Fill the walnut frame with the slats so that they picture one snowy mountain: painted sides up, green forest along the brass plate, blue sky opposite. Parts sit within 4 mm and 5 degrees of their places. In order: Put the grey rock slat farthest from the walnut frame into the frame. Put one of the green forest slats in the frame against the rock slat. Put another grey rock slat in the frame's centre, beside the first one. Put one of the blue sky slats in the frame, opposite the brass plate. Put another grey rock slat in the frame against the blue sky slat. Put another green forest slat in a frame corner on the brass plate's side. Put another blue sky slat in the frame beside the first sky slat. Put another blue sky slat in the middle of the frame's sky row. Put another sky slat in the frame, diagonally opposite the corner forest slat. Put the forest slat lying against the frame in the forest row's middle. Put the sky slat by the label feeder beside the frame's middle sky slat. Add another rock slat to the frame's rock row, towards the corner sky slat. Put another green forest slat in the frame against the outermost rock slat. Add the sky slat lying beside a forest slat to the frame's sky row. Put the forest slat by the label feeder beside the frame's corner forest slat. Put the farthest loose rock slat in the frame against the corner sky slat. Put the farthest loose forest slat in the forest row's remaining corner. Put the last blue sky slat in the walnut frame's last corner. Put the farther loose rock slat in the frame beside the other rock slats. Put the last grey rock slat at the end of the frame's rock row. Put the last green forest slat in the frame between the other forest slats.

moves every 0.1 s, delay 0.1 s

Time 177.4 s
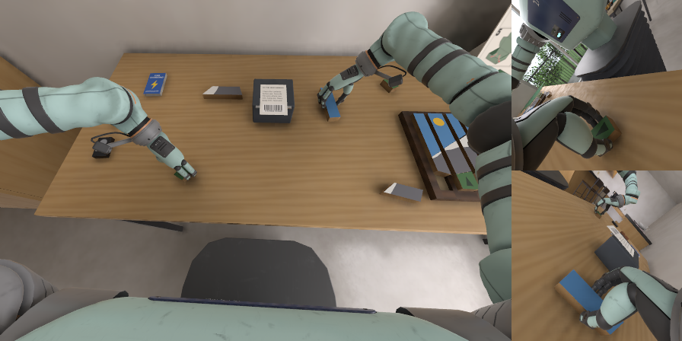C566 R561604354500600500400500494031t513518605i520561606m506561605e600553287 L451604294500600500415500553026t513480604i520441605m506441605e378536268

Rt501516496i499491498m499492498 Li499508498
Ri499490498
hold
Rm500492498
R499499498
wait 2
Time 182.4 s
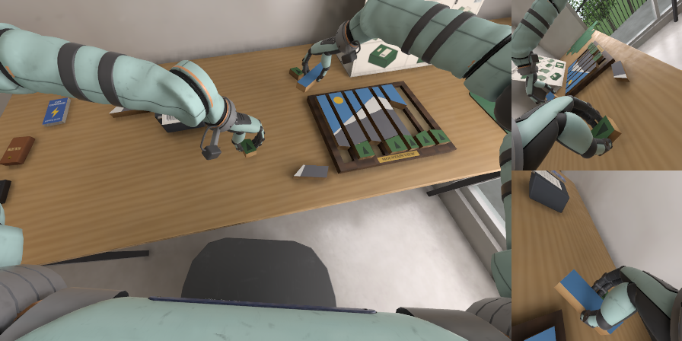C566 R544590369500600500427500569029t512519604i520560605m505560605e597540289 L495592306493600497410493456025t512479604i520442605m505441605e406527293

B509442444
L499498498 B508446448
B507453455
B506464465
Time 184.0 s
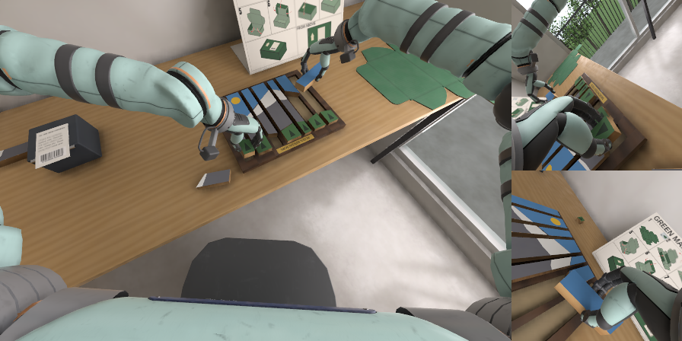C566 R543590369500600500427500569029t512519604i520560605m505560605e596540290 L494593307494600497411493455025t511479604i520442605m505442605e405528293

L500509500
L499506501
L498504502
L498503502
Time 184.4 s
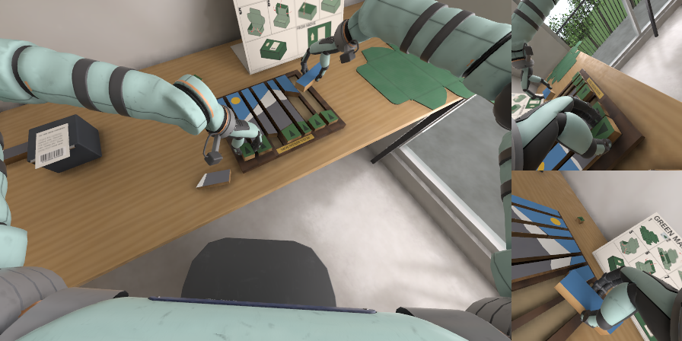C566 R543590369500600500427500569029t512519604i520560605m505560605e596540290 L494598307494600497412493454025t511479604i520442605m505442605e405531294

L499502500t502485496
L501501500
L503500500
Rt502516496i499491498 L502500499501500498500
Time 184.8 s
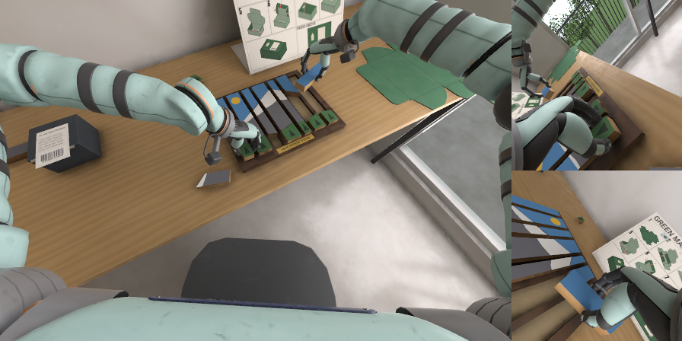C566 R543590369500600500427500569029t512519604i520560605m505560605e596540290 L494599308494600497412493454025t512479604i520442605m505442605e405533294

L499500498502500495500t501488497i499506499m500506498
L497500497502500496500t500496500i500502500m500502500
L497499497501500497500t500501500i500499500m500499500
Li500499500m500499500
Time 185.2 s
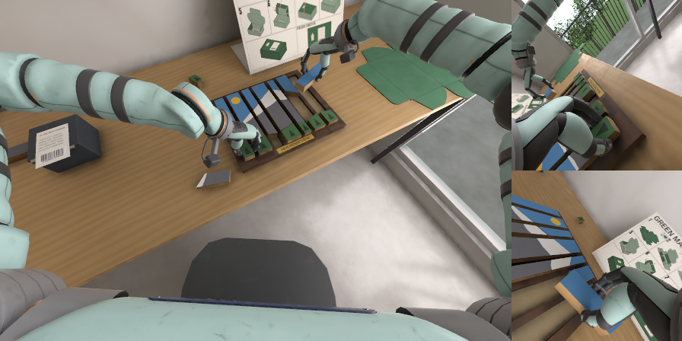C566 R543590369500600500427500569029t513519604i520560605m505560605e596540290 L494600308498600499411498454026t512480604i520442605m505441605e403535293

Lt500502500i500498500m500498500
Lt500502500i500498500m500498500
Lt500503500i500497500m500497500
Li500499500
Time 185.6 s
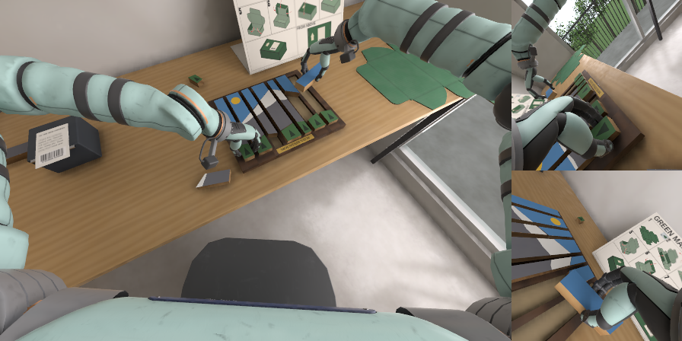C566 R543590369500600500427500569029t513519604i520560605m505560605e596540290 L494600308500600499411500454030t512482605i520439605m505439605e402535293

hold
L501499499
Lm500498500
L501498499
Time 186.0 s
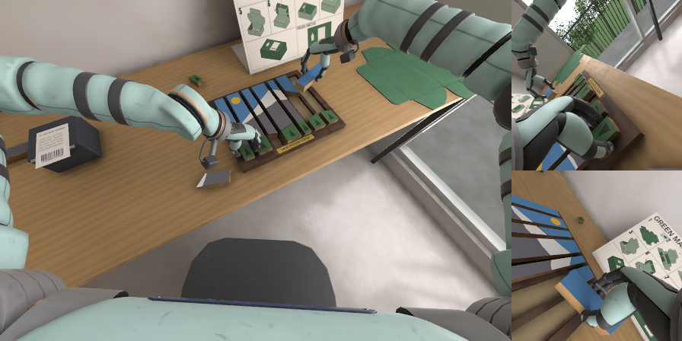C566 R543590369500600500427500569029t513519604i520560605m505560605e596540290 L494600308500600499411500454033t512484605i520438605m505438605e402535293

hold
L501499499
hold
R500498499500503500500 L500499499m500497501
